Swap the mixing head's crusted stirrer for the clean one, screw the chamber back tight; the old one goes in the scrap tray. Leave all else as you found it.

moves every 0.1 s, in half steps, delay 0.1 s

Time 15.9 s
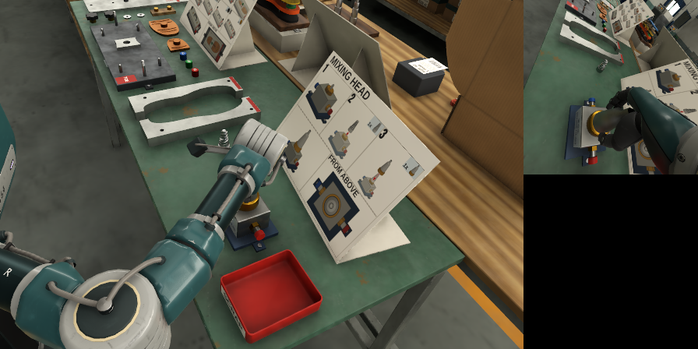C545 R503652394500600499511500599047t515515624i524578625m507578625r490540566l478540559e468606296

R499500503500588500500e493454498
R498500501500590500500
R497498503500592500500
R497500503500596500500e514472548
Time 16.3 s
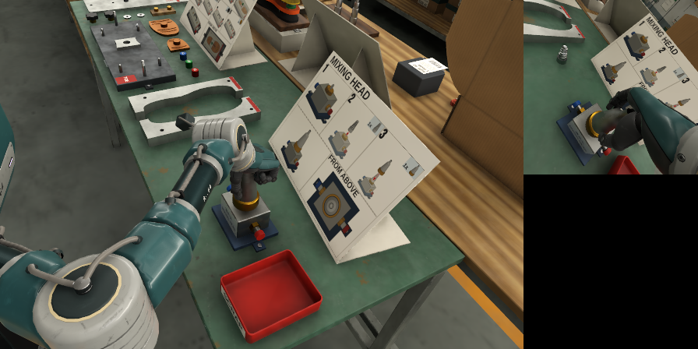C545 R504652394500600500566500575047t515515624i524578625m507578625r490540566l478540559e466597295

R497500503500608500500
R497500503499620498500e524474596
R497500503497628499500
R496498501498630501500e518490619
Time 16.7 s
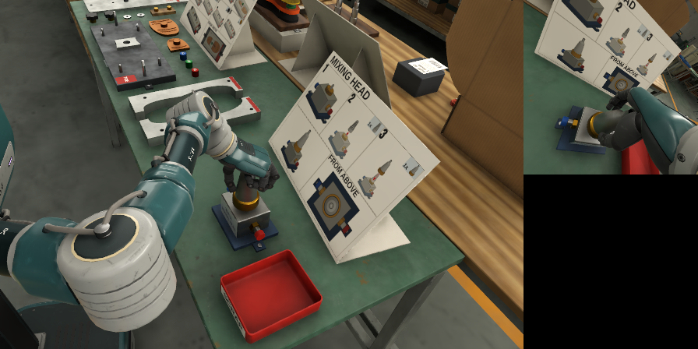C545 R503652394500600501599500511047t515515624i524578625m507578625r490540566l478540559e470591308

R494500502499630503500e506478622
R494500500498628501500e493464621
R494496502498628501500e486466615
R494498502499624503500t500503500i500498500m500498500e482476603
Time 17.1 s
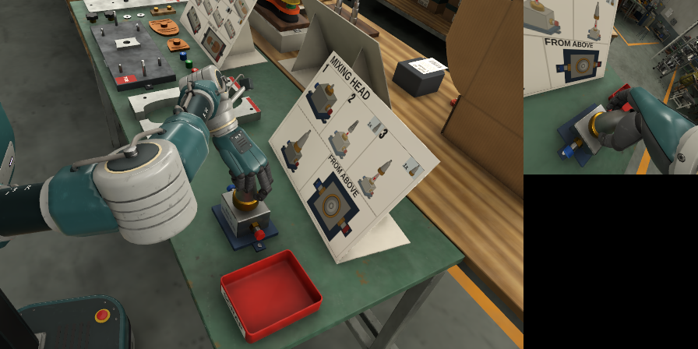C545 R504653394501600501571500430047t515515624i524578625m507578625r490540566l478540559e472586332

R496498501499606503500t500509500i500492500m500492500e485490579
R496498501499580503500t500504499i500499500m500499500e488496558
R496498501501544502500t501516497i499493499m499493498r500500498l501500499
R496498501500512500500t503530491i498487497m499487496r500500497l501500497
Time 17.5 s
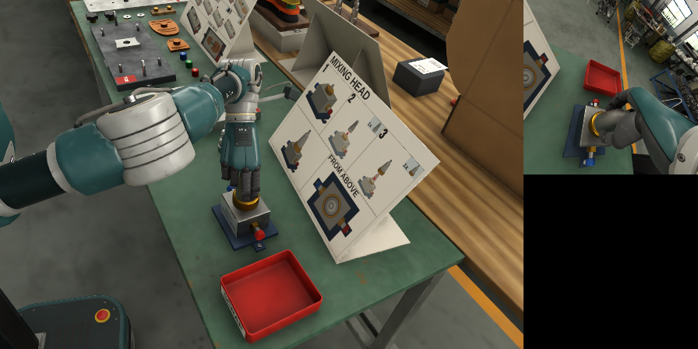C545 R503652394500600500505500400039t515520624i524574625m507575625r490540566l478540559e469583348

R496498501500476500500t504539485i498479495m499480493
R496498501500446500500r500500497l500500497e495478482
R497500499500412500500t504540484i498477494m500479493r500500497
R499500498499388498500l500500498
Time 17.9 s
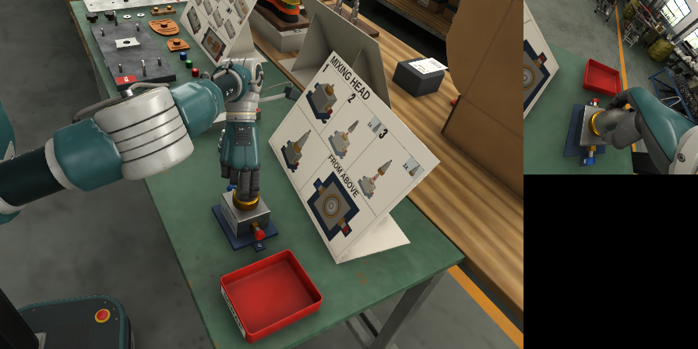C545 R503652394500600500515500401035t516523624i524573625m506573625r490540562l479540556e468581347

R500500500499376498500t504540483r500500497l501501498
R500500500499372498500i497480494l501501498
R500500500500372500500t504538485i497482494m499482493r500501497l500501498
R502500499500372500500t505536487i498483495m499483494l500500498e491504383
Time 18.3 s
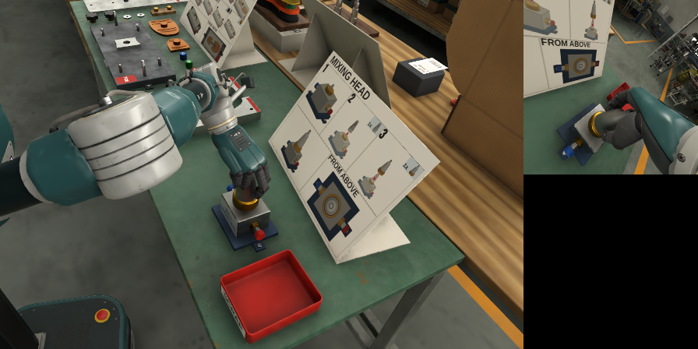C545 R503652395500600500583500444034t515522624i524571625m507572625r490540559l479540554e467575331

R502502499499374498500t504535487i498484495l500501498
R502502499499376498500t504534488i498485496m499485495r500501499e485524390
R504502499499390498500t503533489l500501499
R504500500502406499500t503532489i498485496m500486495r500501499
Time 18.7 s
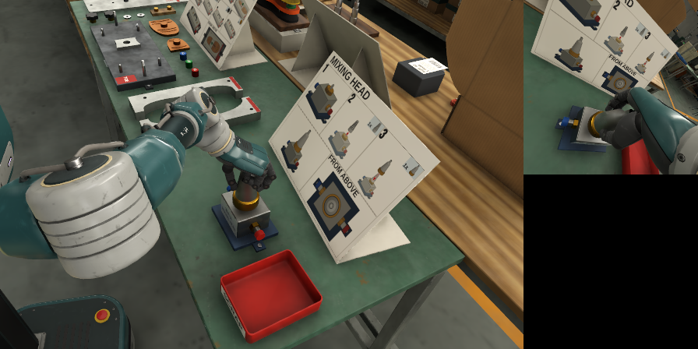C545 R502652394500600499596501529035t516522624i524571625m506572625r490541557l478541551e465578309

R504502500502416499500t501532489r499501499
R504502500502420499500e498536462
R504500500502424499500e506554472
R503500503502426499500t500535488i498484496r500501500e517588478
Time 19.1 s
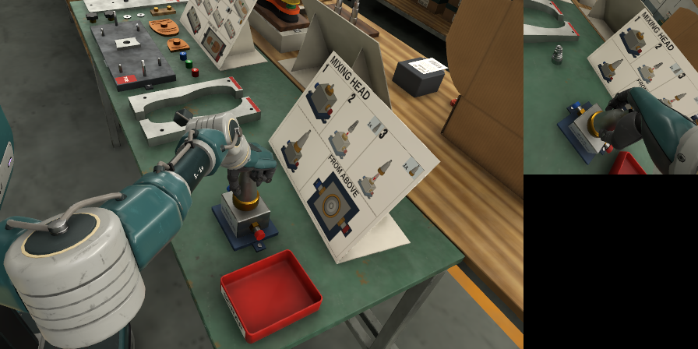C545 R503652394500600499561500579035t517522624i523572625m506571625r490542556l478542551e464584298

R504500500503420501500e524616491
R504500500501410502500e527626515
R504500500500402500500e529618542
R504500500502392499500
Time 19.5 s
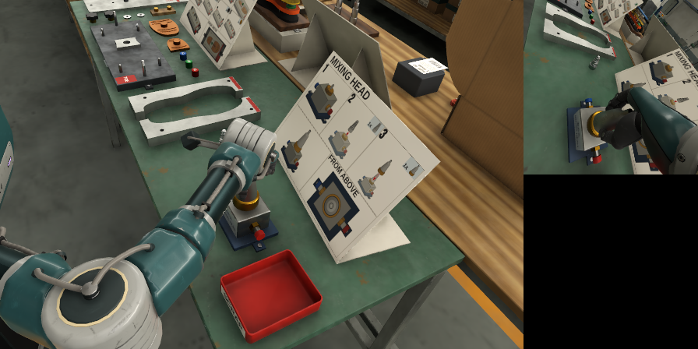C545 R503652394501600499509501600035t518522624i523572625m507572625r490543556l478542551e468604297

R503500501503384501500t498533488
R503500501501394502500
R501500502501418502500t498526492i499485496m499487496e519494583
R501498502501452502500t499510498i500494499m500495499
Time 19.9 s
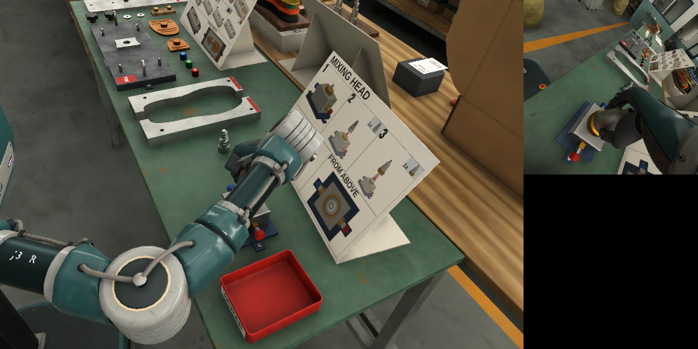C545 R503652394501600500439500579035t518523624i524573626m507573625r490543556l478542551e474615312

Rt500499500i499500500m501500500
R500498500498496501500t500498500i499501500m500501500
Rt500498500i499501500m500501500
Rt500498500i500501500m500501500
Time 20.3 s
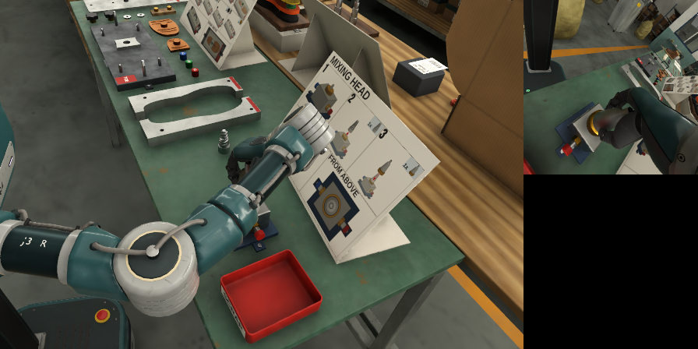C545 R504652394501600501423500564038t518522624i524576626m507575626r490543556l478542551e475613318

Rt500494500i500503500m500504500r500500501l500500501
Rt498494500i500504499m500505499r500497503l500498504
R496500501500506500500r500498506l500499503
R497500503500530500500t498499500i500500499m499500500r500499504l501498505
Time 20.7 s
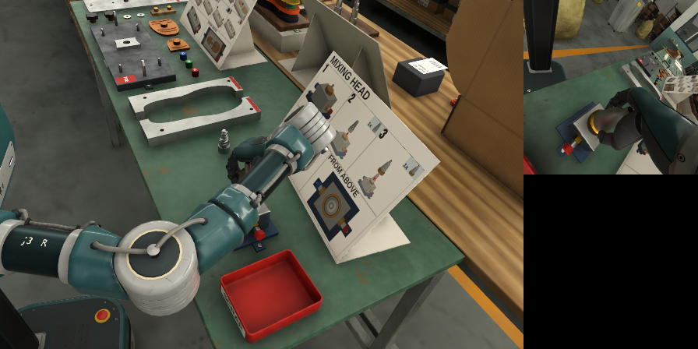C545 R504652394500600500423500564047t518517624i524579626m507579625r490542557l478541552e475613319

R496500501498558501500t498500500i500498500m500498500r500500503l500500503e490502446
R497500499498592501500r500500502l500500503
R496500500500612500500m500499500r500500502l500500502e475486407
R496498501502612499500r500500502e472468416
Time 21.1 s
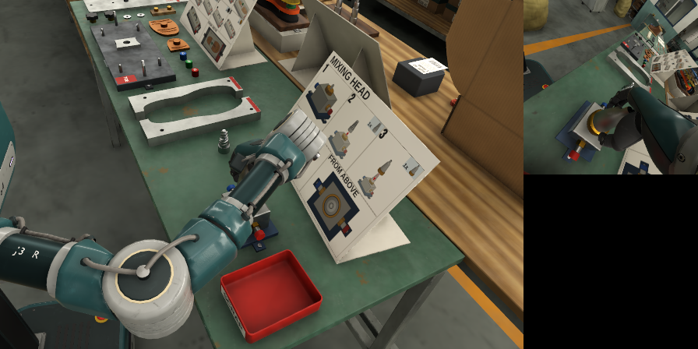C545 R504652394500600499452501588048t515515624i524579625m507578625r490541562l478540557e473613309

R497498503502602499500r500500502l501500501
R498500505502596499500r500500502l501500501e480454460
R497500503500592500500
R496498501500590500500l500499501
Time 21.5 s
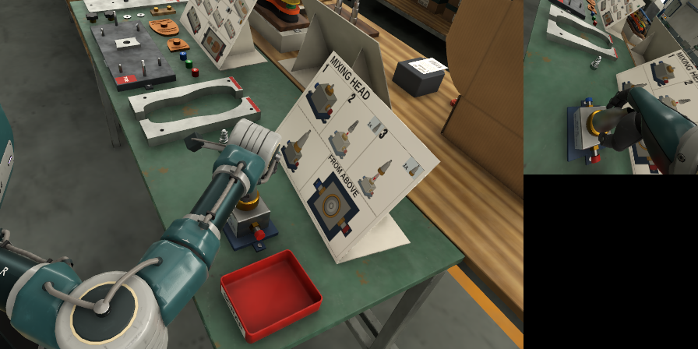C545 R504652394500600499523501597048t515515624i524578625m506578625r490541565l479540559e468606295

R496498501500590500500e496450512
R497500503499592498500
R497498503499594498500
R497498503500606500500
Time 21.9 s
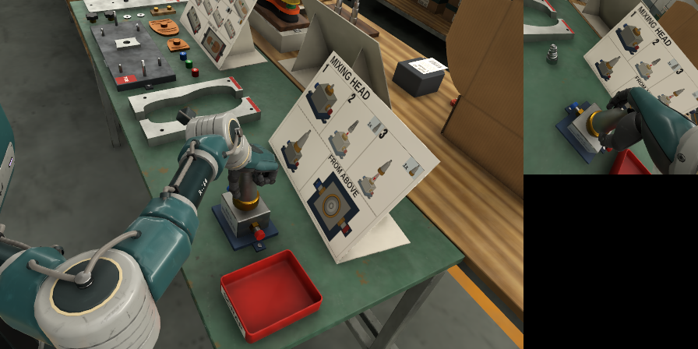C545 R503652394499600499575501566048t515515624i524578625m506578625r490541566l478539560e467596297

R497500503500618500500e524474589
R497500503499626498500
R495498504497630499500e520486619
R494500502496630501500e511486622
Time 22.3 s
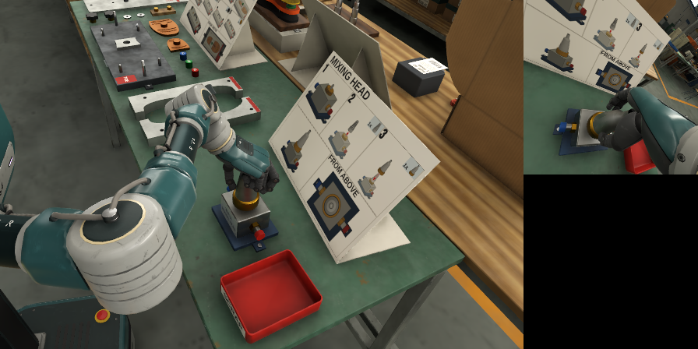C545 R503652394500600501600500494048t515515624i524578625m506578625r490541566l478539560e471591313

R494500502497628503500e496464622
R494500502499628503500e488466614
R494496502498628501500t500501500i500499500m500499500e483472605
R494498502498610501500t500507500i500493500m500493500e482482586
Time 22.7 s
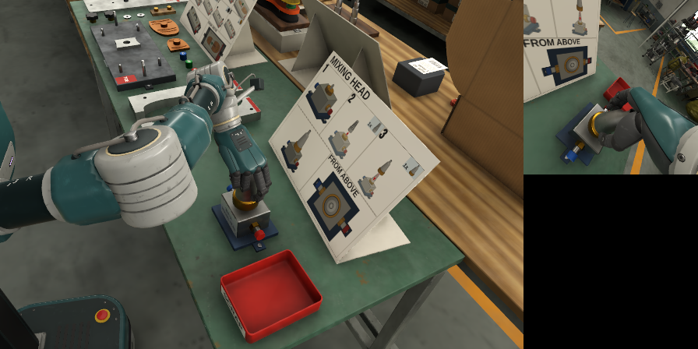C545 R503652394500600501558501418048t515515624i524578625m506578625r490541566l478539560e471585336

R497498503498586501500i500492500m500492500e484490564
R496498501501550502500t500509499i500496500m500496499l501500499
R496498501501520502500t502521495i499492499m500491497r500500498l501501498
R494500502501484502500t504535487i498484496m499483493r500500497l501500497
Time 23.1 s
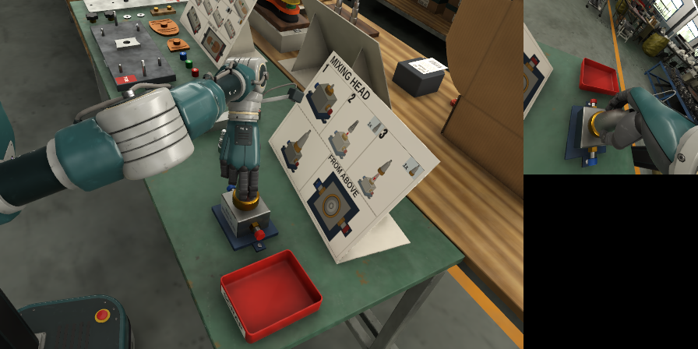C545 R504652394500600500499500400037t515521624i524573625m506574626r490541566l479539559e468583349

R496498501500452500500t504539484i498481494m499480492r500500497l501500497
R496498501500418500500t503538485i498479494m499479492r500500497e494470464
R497500499500392500500t501534488i498481495m500481494r500500497l500500498
R497500499499376498500t501530490i498484496m500483495l500500498
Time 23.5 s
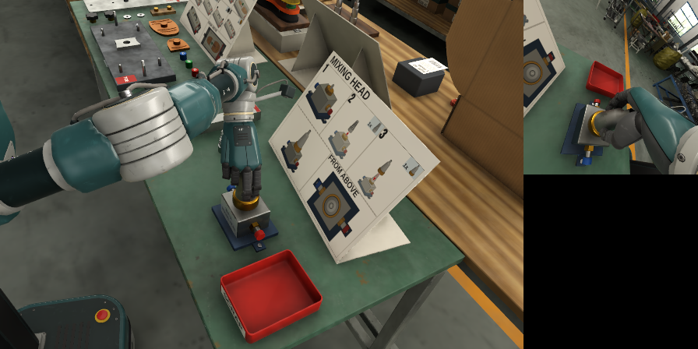C545 R503652394500600500527500404033t517524624i524572625m506573625r490540562l479539556e468580345

R500500500500372500500t501532489i498483496r500500497l500500498
R500500500500372500500t501535487i498482495m500482494l500501498
R502500499502372499500t501537486i498481495m500481493r500501497l500501498e493504383
R502500499502372499500t501536486i498483495m500482493l500501498
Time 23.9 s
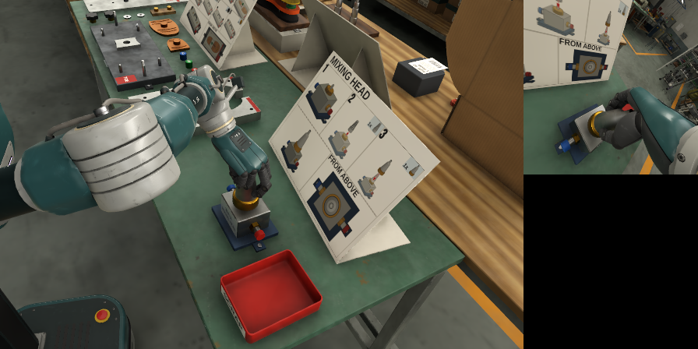C545 R503652394499600500591501459034t517523624i524571625m506572625r490540559l479540553e467576327

R502500499502374499500t501535487m500483494e486526385
R504500500502386499500t500534488i498484496m499484494r500501499l500501499
R504500499501402497500
R504500500502412499500t500533489i498485496r499501499l500501499e494536446
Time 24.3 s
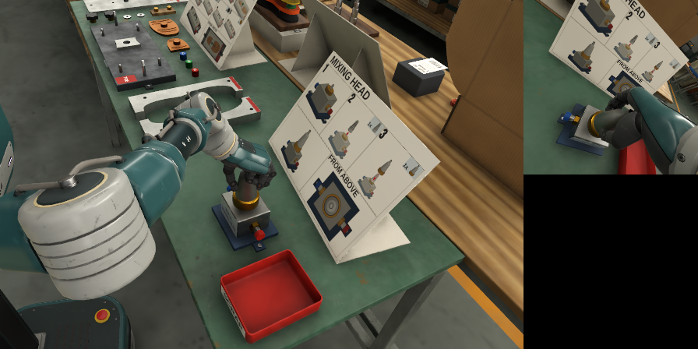C545 R503652394499600499590501543034t517522624i524571625m506572625r490541557l478541551e465580305

R504500500502418499500t500532489m500485495r499501499
R506500500502420499500t499532489i499486496
R504500500502422499500t499532489m500486495e513576478
R504500500503418501500t499531489m500486495r500501500e523608493
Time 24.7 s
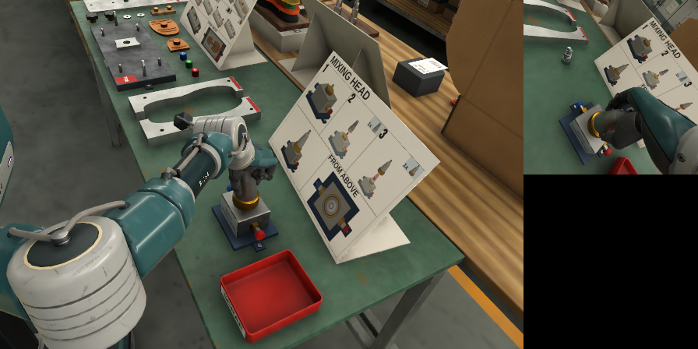C545 R503652394500600499551501586034t517522624i524571625m506572625r490542556l478542551e464587297

R504500500503410501500e528628513
R506500498503404501500e530616538
R504500499503392501500t498532489
R504500499503382501500
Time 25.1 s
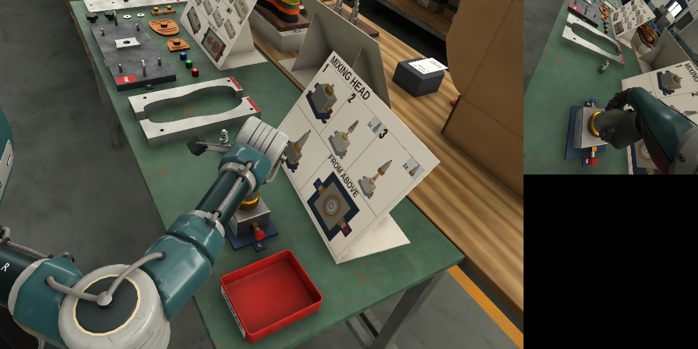C545 R503652394500600499493501600034t518523624i524571625m506572625r490543556l478542551e469608299

R503500501503394501500t498533488i497483495m500483494
R503498501501418502500t498527491i498486496m500486495e519494583
R501498502500452500500t499510498i499494499m500494499
Rt500499500i501500500m499500500
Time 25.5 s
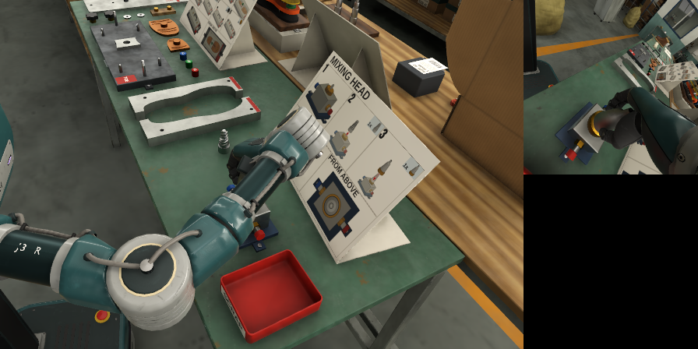C545 R503652394500600500426500568034t517524624i524573625m507573625r490543556l478542551e475612318

R500496500t500498500i500501500m499501500
R500498500t499498500i500501500m500501500
Rt499498500i500501500m500501500
Rt499494500i500504500m500504500r500499501l500500501
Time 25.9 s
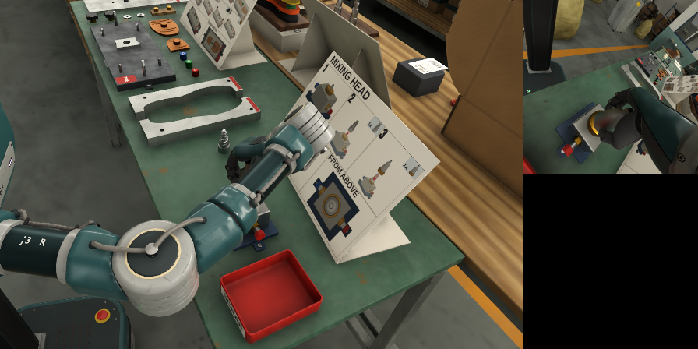C545 R504651394500600500424500565039t518521624i525575625m506576626r490543556l478542551e475612318

Rt499494500i499505500m500505499r500498503l500498504
Rt498496500r500499503l501497504
R496498501500514500500i499500500m500499500r500499506l501499504
R496498501498538501500i500498500l501500502e495498465
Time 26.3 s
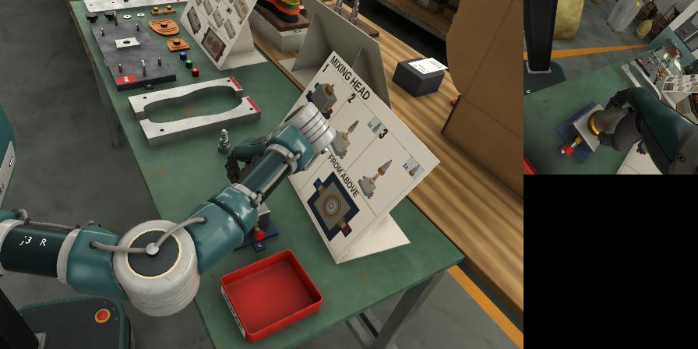C545 R504652394500600500424500565049t517516624i524580625m506580625r490542559l478540554e475612318

R498500501498570501500i500498500r500500502l500500502
R498500501498602501500r500500502l500500502e475486409
R498502501500614500500r500500502
R498498501502608499500l501500502e470458424
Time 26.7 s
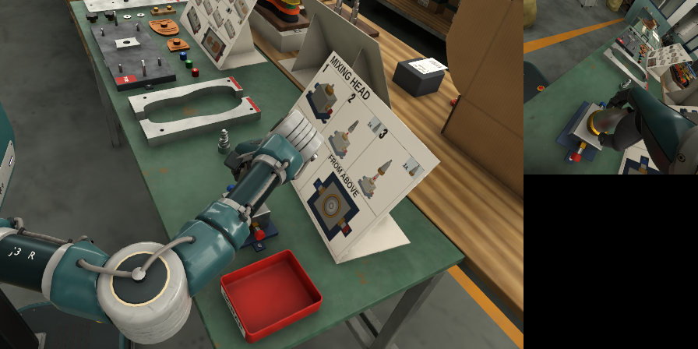C545 R504652394499600499459501591048t515515624i524578625m506578625r490541563l478539557e472611307

R497498503502598499500r500500502
R497498503499592498500
R497502503499588498500r500499501l500500501
R497500503500588500500e493450503
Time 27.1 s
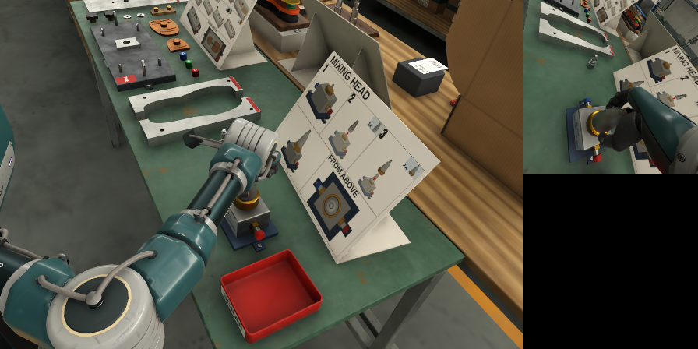C545 R504652394499600499528501596048t515515624i524578625m506578625r490541565l479539559e467602295

R497500503500588500500e497444520
R497498503499590498500
R497498503499594498500
R497500503500606500500
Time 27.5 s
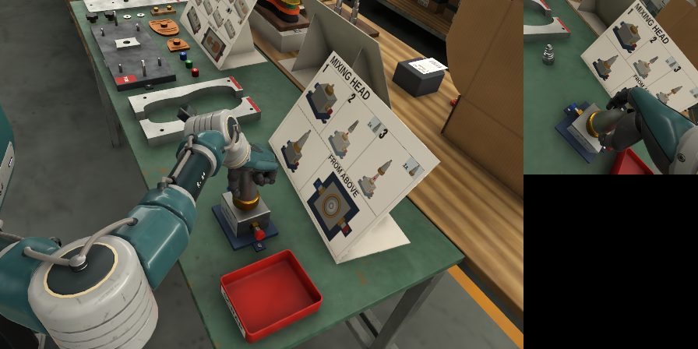C545 R503652394499600499578501563048t515515624i524578625m506578625r490540566l478539559e466592298

R497500503498620501500e522474596
R497498503497628499500
R495498504497630499500e516486620
R494500502498628501500e511496618
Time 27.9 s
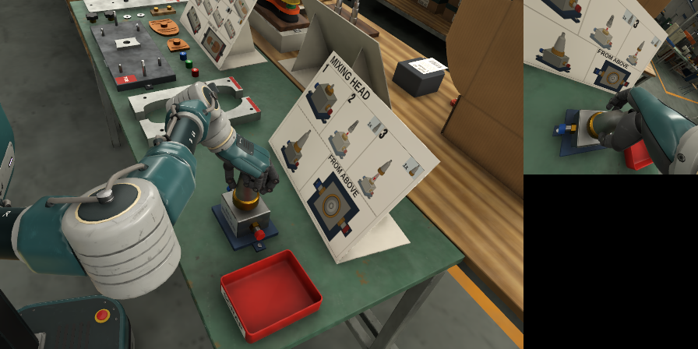C545 R504652394499600501599501489048t515515624i524578625m506578625r490540566l478539559e470587315

R494500502496628501500e500488616
R494500500497628503500e491486611
R494498502496624501500t500503500i500497500m500497500e484484603
R494498502498606501500t500508500i500491500m500491500e485492579
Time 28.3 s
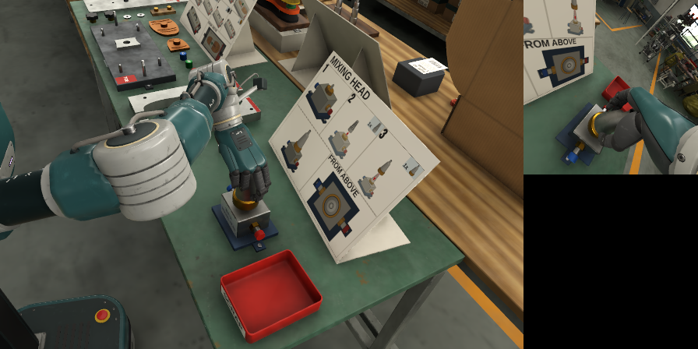C545 R504652394500600500554500416048t515515624i524578625m506578625r490540566l478539559e471584337

R495496504500578500500t500504500i500498500m500498500e488494558
R496498501501544502500t501517497i499493498m500493497r500500498l501500499
R496498501501512502500t503531491i498486496m499486494r500500497l501500497
R496500501500476500500t504540484i497479494m499480492r500500497e497490497
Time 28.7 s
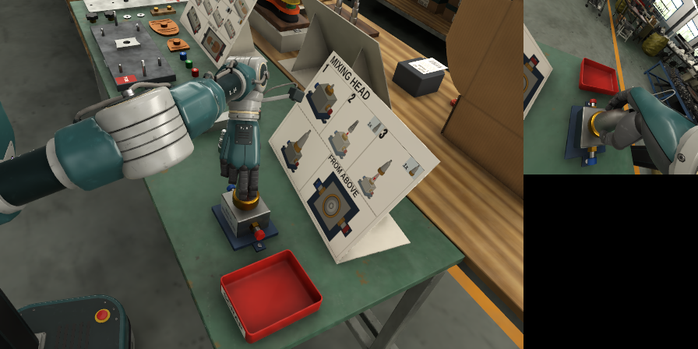C545 R503651394500600500499500400038t515521624i524573625m506574625r490540565l479539559e468582349

R496500501500446500500r500500497l501500497
R497500499500412500500t504540484i498477494m500479493r500500497
R499500498500388500500t503535487i499479495m500481494r500500497l500500498
R500500500500376500500t504539484i498477494m500479493r500500497l500500498
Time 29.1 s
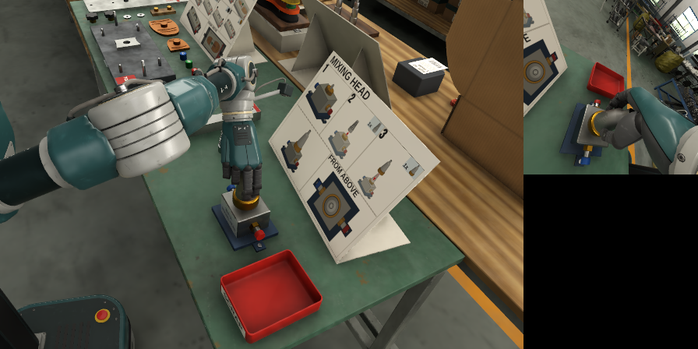C545 R503651394499600500532500405034t516523624i523573625m505572624r490540561l479539555e467579345

R502502499500372500500i497479494m500481493l500500498
R502502499502372499500t503537485i497481494m501483493r500501497l500501498e495494388
R502502499502372499500t503535487i497483495m501484494l500501498
R504502499500376500500t502533488i498484496m501486495e491518381
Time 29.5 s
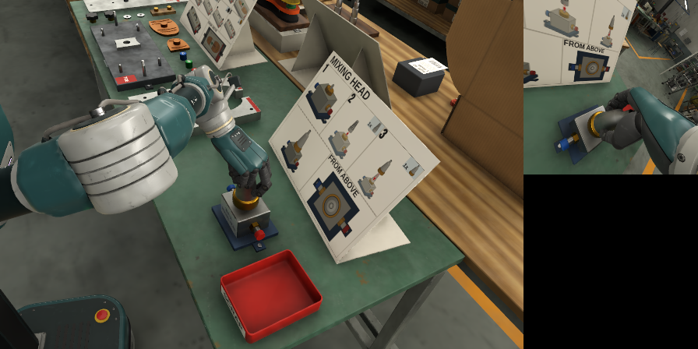C545 R503651394499600500593501464034t516522624i524571625m504571625r490540558l479540553e467575326

R504502499500378500500t502532489i498485496r500501499l500501499
R504502499502390499500i498486496m501488495e488534408
R504502499503404501500t500531490m501488496r499502499
R504502500503414501500
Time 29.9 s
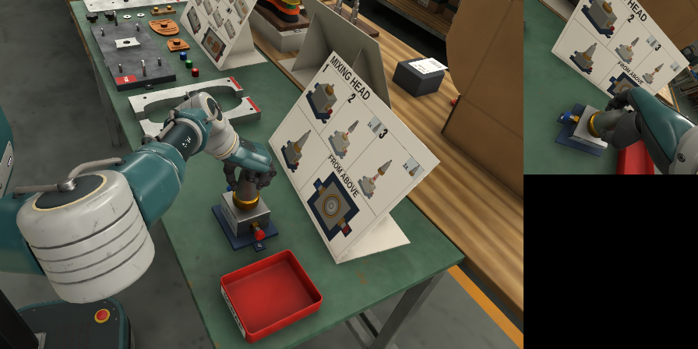C545 R503651394499600499589501545034t517521624i524571625m505570625r490541557l478541551e465580304

R504502500503418501500
R504502500502422499500t499533489
R504502500502422499500e516586481
R504502500500418500500e525616497
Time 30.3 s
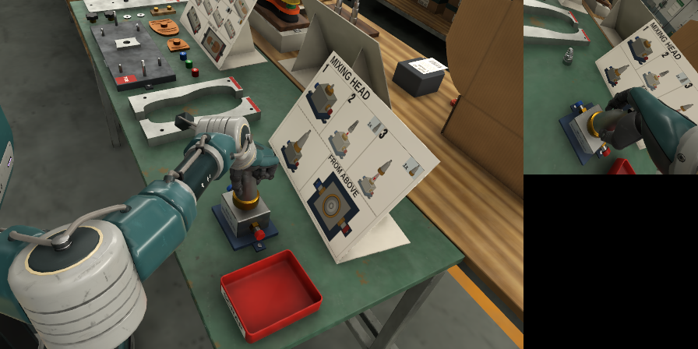C545 R503651394499600499550501587034t517521624i524571625m506571625r490542556l478541551e465588297

R504502499501410502500e525628516
R504502499501402502500t498533488i498484496m500487495e528608545
R504502499501390502500
R504502499501382502500t498534488i498482496m500485495
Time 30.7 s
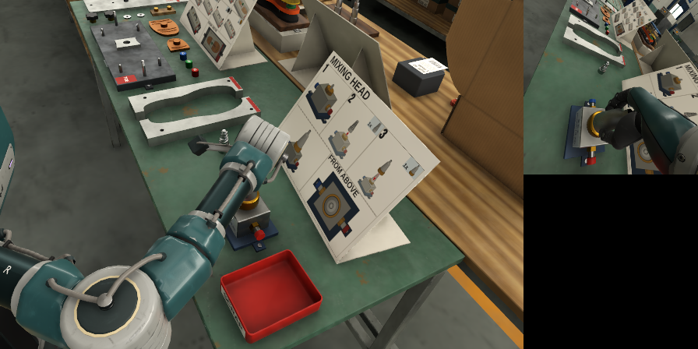C545 R503651394500600499491501600034t517522624i524572625m506571625r490543556l478541551e470610300

R502500499503396501500t498535487i497481495m500483494
R503500501501420502500t499527492i497485497m500487496
R503500501500456500500t500509498i499495499m500495499
R501498502498482501500t501499500i500500499m500499500e502492523
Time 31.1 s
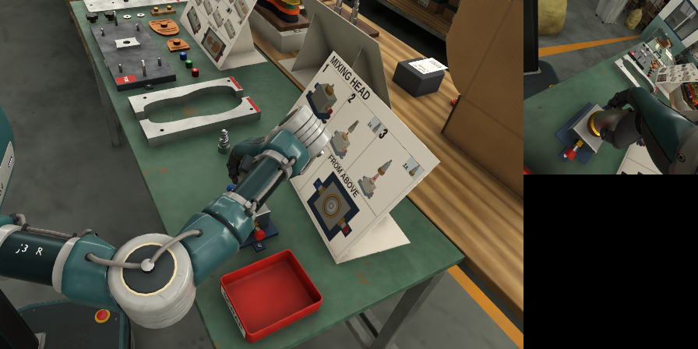C545 R503651394500600500429500570034t516524624i525573626m506573625r490543556l478541551e474614317

Rt500498500i500501500m500501500
Rt500497500m500501499
Rt500497500i500501500m500501499
Rt500493500i499504500m500504500r500499501l500499501
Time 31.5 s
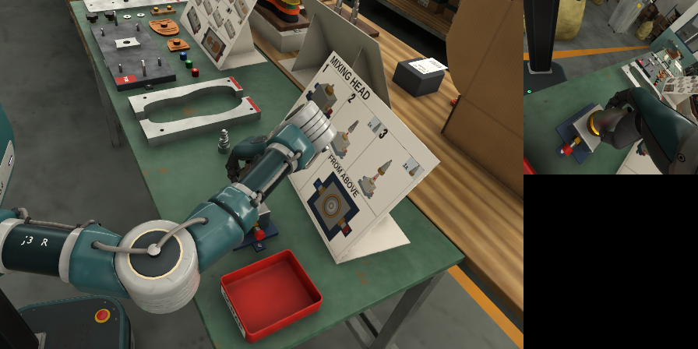C545 R504651394500600500423500564039t517521624i525576626m506575626r490543556l478541551e475613319

Rt499495500m500505500r501497503l500499504
R498500501500514500500t498497500r500498506l500499503
R496500501500540500500i499499500m500500499l501499506
R497500499499572498500m500498500r500500503l501499504e484504425
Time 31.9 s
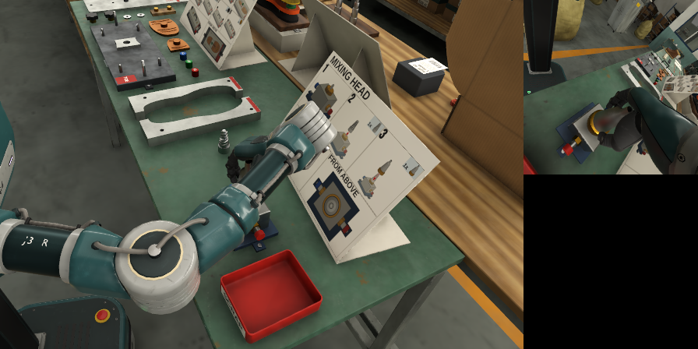C545 R504651394500600500425500567049t516516624i524580626m506580625r490540559l478540554e475613318

R497500499499602498500r500500502l501499504
R498500501500614500500r500500502
R497500503500608500500r500500502
R497500503500600500500r500500502e477450447
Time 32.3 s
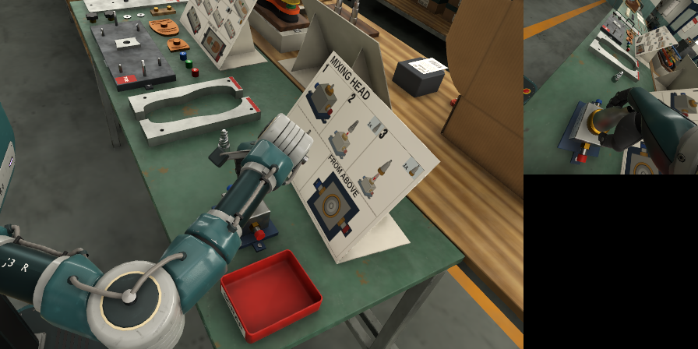C545 R504651393500600499478501598047t515516624i524579626m506578625r490540563l479539559e471613302

R497500503502594499500r500500502
R496498501502592499500
R497500503500590500500e494452502
R499500503499590498500
